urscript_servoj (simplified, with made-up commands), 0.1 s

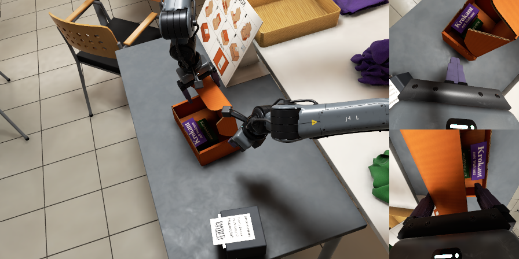R joints 82 38 -119 84 -62 6 -121, 445 -277 200, -19 3 -98, 96 -22 -20, 94. L joints 42 12 -67 68 -49 -25 -140, 489 -77 161, 13 -50 -86, -96 -27 1, 0. Torso joints 616. Base. Camera 890 414 1052, -30 -54 -79, -79 61 -11
right: servoj([1.4254, 0.6697, -2.0703, 1.4695, -1.0839, 0.1058, -2.1103])
right: rq_move(1)
left: servoj([0.7333, 0.2061, -1.1762, 1.1903, -0.8473, -0.4278, -2.4395])
left: rq_move(255)
set_torso([0.616])
set_base([0.000, 0.000, 0.0000])

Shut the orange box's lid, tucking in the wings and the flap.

right: servoj([1.4892, 0.7104, -2.0661, 1.5569, -1.1271, 0.1131, -2.0754])
left: servoj([0.7327, 0.2052, -1.1771, 1.1881, -0.8455, -0.4272, -2.4409])
set_base([0.000, 0.000, 0.0001])
